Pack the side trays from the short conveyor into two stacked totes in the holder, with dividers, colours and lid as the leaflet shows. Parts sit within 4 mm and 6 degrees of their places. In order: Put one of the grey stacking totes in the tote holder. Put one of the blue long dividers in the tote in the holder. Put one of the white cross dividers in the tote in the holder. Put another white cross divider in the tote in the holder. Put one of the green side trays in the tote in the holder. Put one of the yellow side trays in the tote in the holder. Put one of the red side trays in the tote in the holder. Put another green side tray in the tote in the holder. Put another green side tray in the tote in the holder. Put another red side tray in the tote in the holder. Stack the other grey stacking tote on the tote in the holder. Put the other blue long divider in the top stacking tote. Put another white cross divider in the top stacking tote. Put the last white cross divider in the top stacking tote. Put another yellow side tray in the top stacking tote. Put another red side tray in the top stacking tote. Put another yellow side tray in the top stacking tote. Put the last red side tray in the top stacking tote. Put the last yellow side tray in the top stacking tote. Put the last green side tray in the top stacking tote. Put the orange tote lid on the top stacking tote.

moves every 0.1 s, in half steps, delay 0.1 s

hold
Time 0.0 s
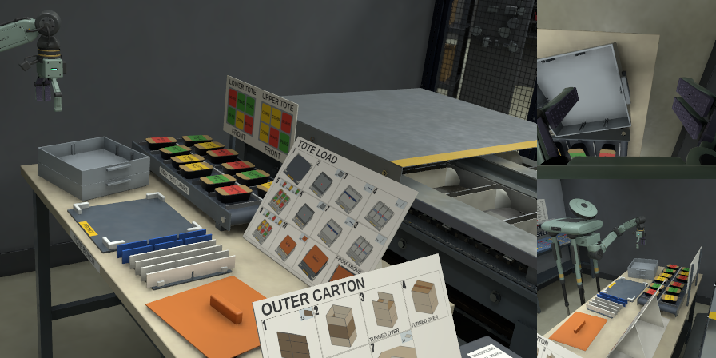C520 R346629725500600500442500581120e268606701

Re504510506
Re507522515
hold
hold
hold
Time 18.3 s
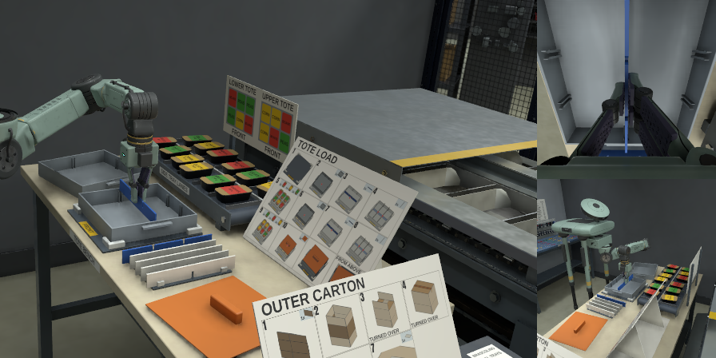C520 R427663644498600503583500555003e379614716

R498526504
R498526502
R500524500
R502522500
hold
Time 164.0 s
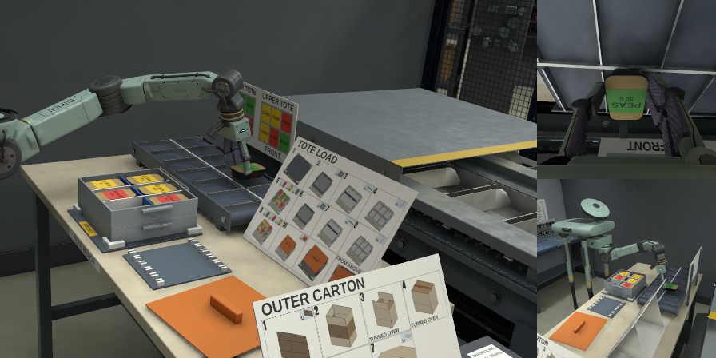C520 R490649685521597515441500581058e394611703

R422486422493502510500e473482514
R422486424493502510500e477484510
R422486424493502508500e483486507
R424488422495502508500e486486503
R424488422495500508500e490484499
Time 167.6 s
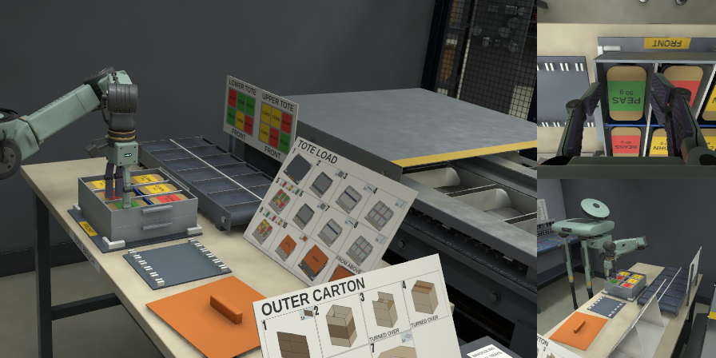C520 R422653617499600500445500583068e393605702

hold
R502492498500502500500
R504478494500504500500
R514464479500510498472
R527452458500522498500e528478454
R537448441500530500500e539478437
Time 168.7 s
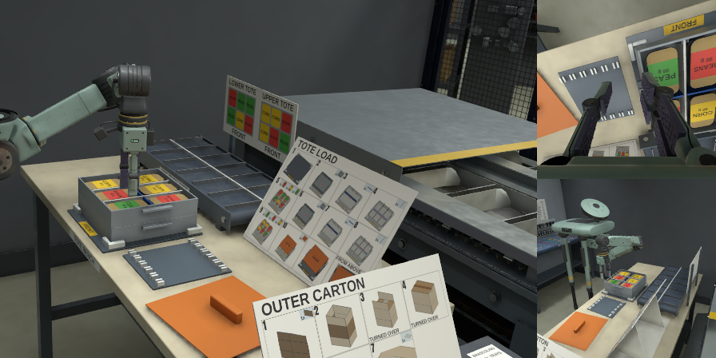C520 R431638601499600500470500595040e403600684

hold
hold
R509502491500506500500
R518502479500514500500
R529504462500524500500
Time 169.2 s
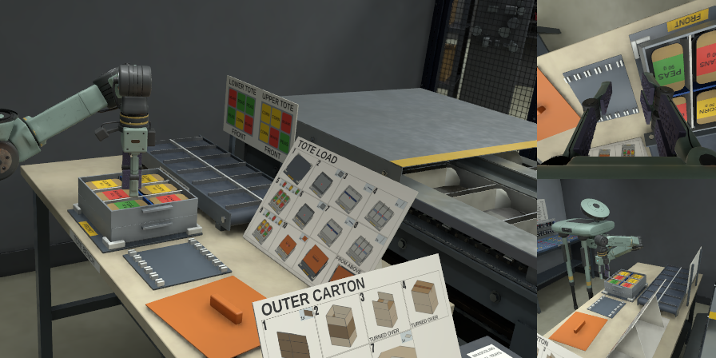C520 R433638599500600500474500596040e404601682

R538504453500530500500
R547504443500534500500
R547504443500536500500e529510436
R547504443500536498500e525508436
R549504444498538498500e525514434
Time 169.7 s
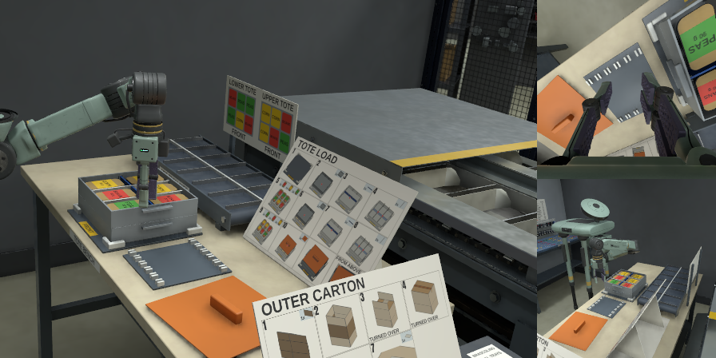C520 R442639587499600500500500600040e412604668

R547506443498536500500e521514433
R547506443500536498500e518512429
R547504443500536498500e514510429
R547504443498536498500e512510425
R549504444498536498500e506510422
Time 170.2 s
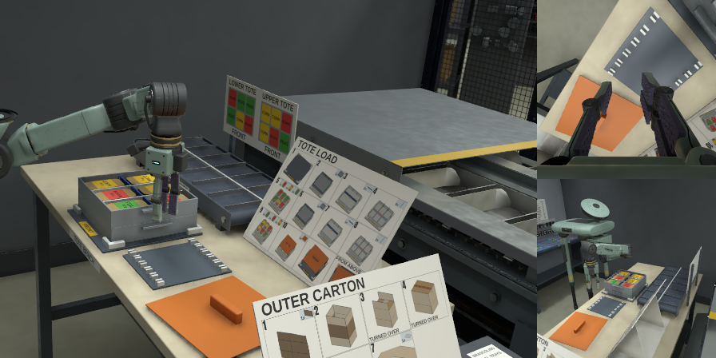C520 R455640572499600500533500594040e418607649

R549504444498536498500e502510418
R547506443500536498500e497508415
R542508447500534498500
R535512457500526498500
R524514472498518498500
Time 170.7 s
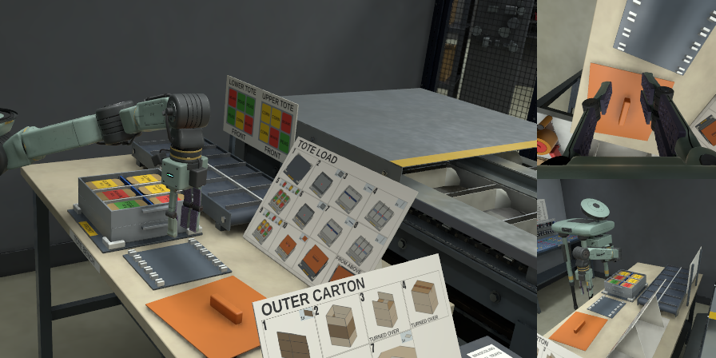C520 R466642558499600500561500579040e417610627

R513510487
hold
R502498498500500498500
hold
R500500500
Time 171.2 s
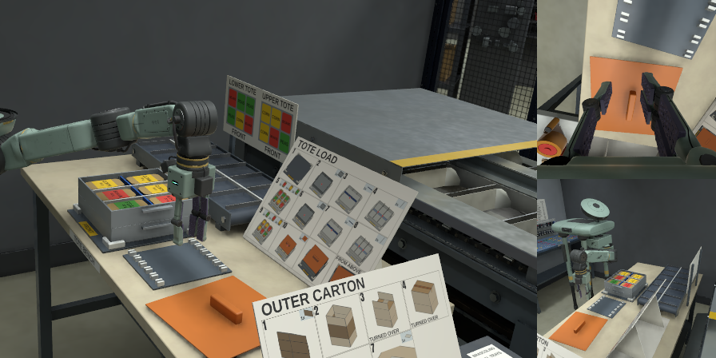C520 R470644554500600500567500574040e417611621

hold
hold
B503494500
B507485500
B512475500
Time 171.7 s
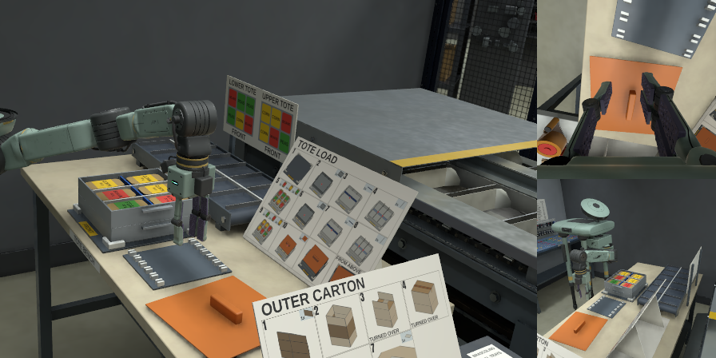C520 R470643553500600500567500574040e417611620

B516470500
B517467500
B516469500
B512476500
B507485500
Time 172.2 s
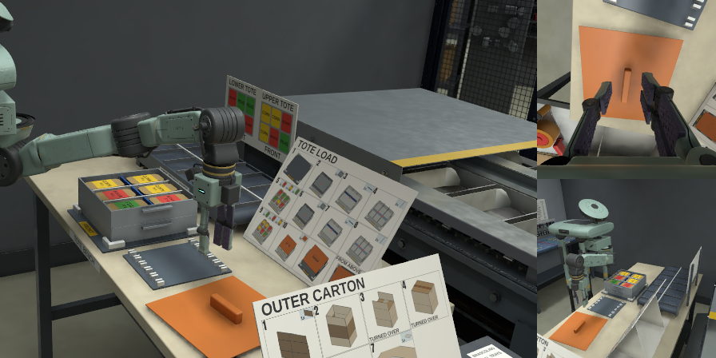C520 R484644546500600500567500574040e432611612

hold
hold
hold
hold
hold
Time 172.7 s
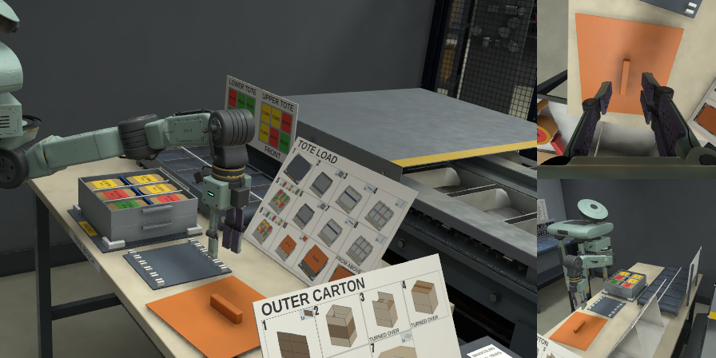C520 R488643543500600500567500574040e435611610

hold
R504516494500504500500
R509538489500508500500
R516566481500512500500
R520578477500514500500
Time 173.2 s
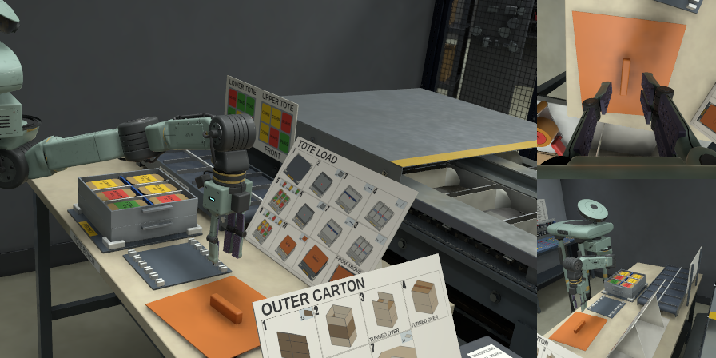C520 R489646542500600500569500573040e436613609

R516572479500512500500
R511552487500508500500
R504526494
hold
hold
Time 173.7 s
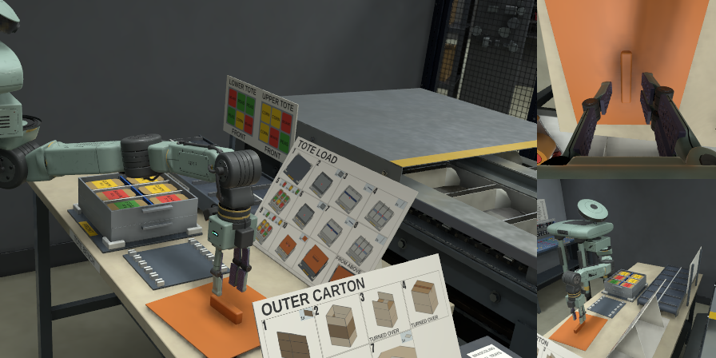C520 R492662538499600500575500566040e437621605

hold
hold
R500512498
R500526498e503506508
R500540500
R500544502
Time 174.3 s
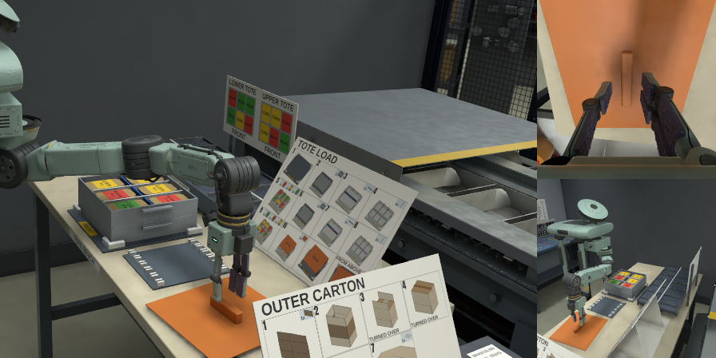C520 R493665537500600500575500566040e437622606

R500542500
R500534500
R500518500
R500506500
hold
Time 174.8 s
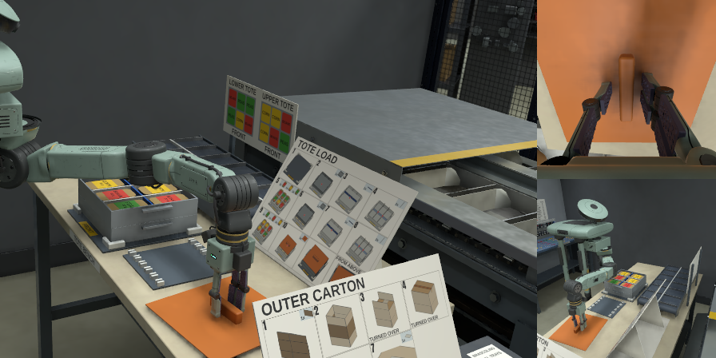C520 R493674537500600500575500566040e439627609

R500500500500500500470
R500500500
hold
hold
hold
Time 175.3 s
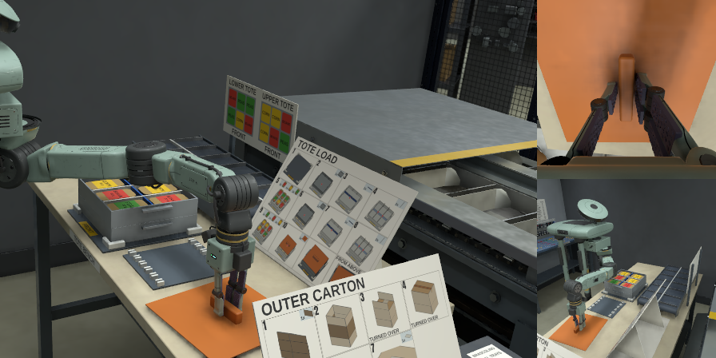C520 R493674537500600500575500566020e439627609

hold
R500496500
R500480500
R498456504
R489428515
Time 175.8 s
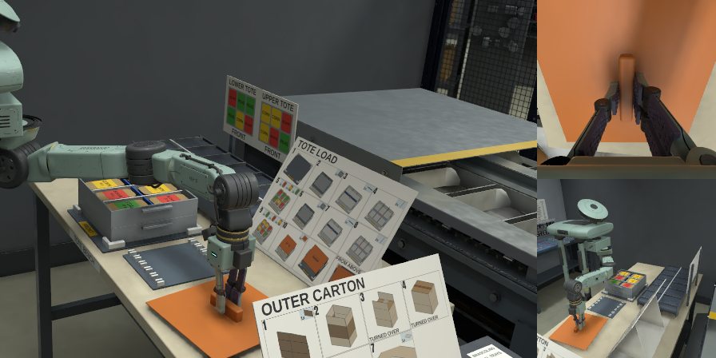C520 R493672537499600500575500566018e439626608

R479410532498502498500e499450540
R468412556e502450574
R454426573500502502500e503460593
R447444584500504502500e502472608
R443458590500504502500e497480610
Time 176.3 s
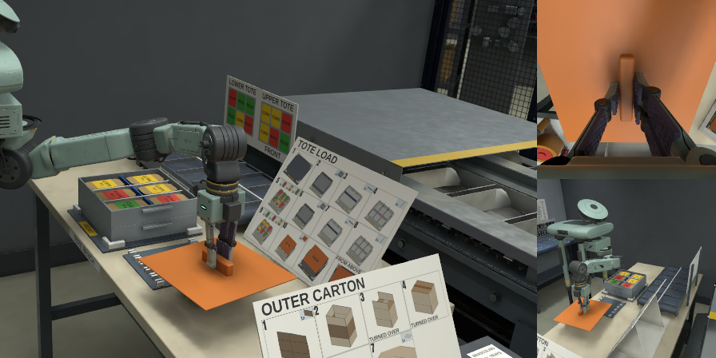C520 R485652550501600499576500565018e439616622

R442470594500504504500e489486612
R441478594500504504500e483492609
R440484596e480500607
R438490595500502502500e474504606
R438494599500504502500e465506608
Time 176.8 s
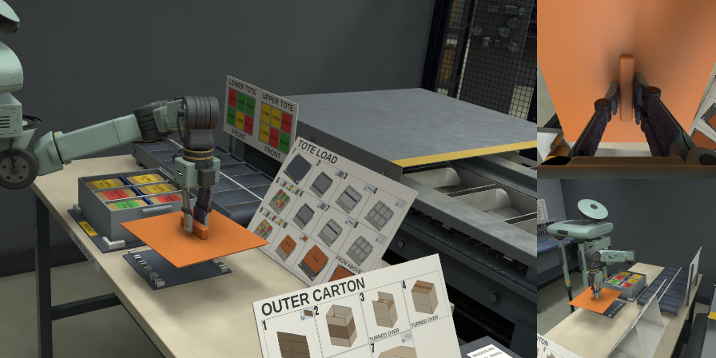C520 R470645574501600498578500562018e436613651

R438494599500504504500e452490607
R438494599500504504500e440480604
R438494595500504502500e438488597
R440496596500504502500e439508593
R440494596498504504500e427500589
